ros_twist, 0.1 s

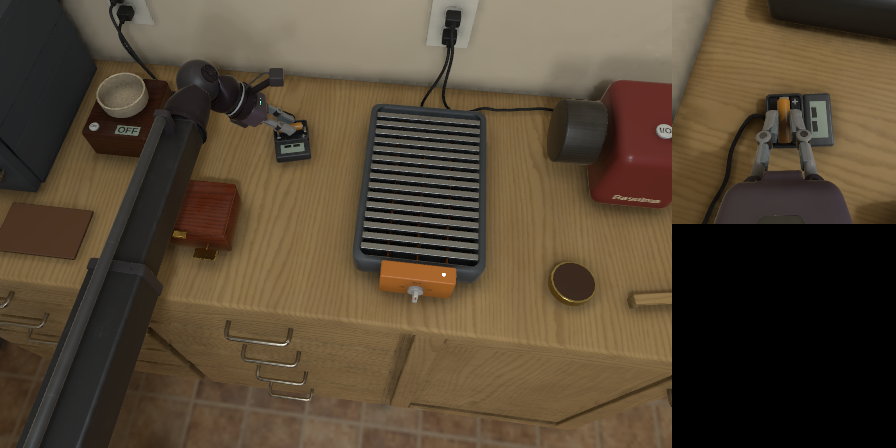R 204 983 40, 68 18 -71, 26 -96 0, 12. Camera 407 356 852, -9 46 -88, 99 14 -3

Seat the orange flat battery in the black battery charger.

twist: {linear: {x: 0.004, y: -0.008, z: -0.017}, angular: {x: -0.12, y: 0.16, z: 0.00}}
gripper: {position: 0.000}
